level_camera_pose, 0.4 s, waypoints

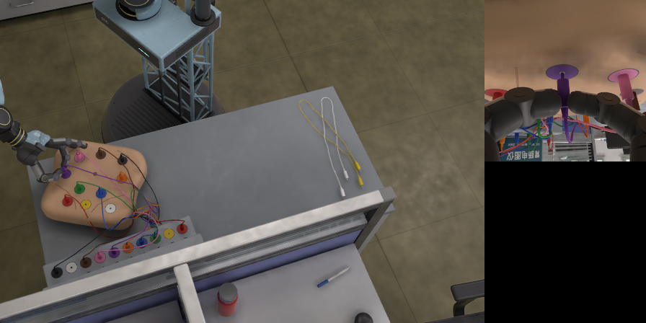R -487 1699 873, 60 78 -16, 35 -9 93, 5, tips 0 -16 158, 30 98 175, 0 12 160, -30 97 175. Base. Camera 1811, 5 88 48, 100 -6 0
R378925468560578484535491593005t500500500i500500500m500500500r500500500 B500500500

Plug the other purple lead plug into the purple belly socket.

R378926469560578484535492593005t500499500i500499501r500499500
